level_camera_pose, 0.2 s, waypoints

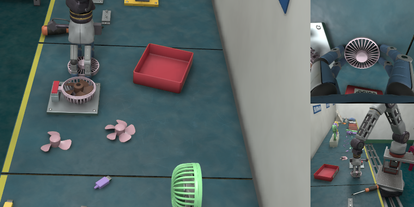R -156 823 1120, 0 100 -1, -2 1 100, 86, tips 19 -51 147, 18 51 146, -18 51 146, -18 -52 147. Base. Camera 839, 4 65 76, 100 -6 0
R461706530500600499498501600086t500500500i500500500m500500500r500500500 B500500500

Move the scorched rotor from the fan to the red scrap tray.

R461705530500600499498501600087r500502500
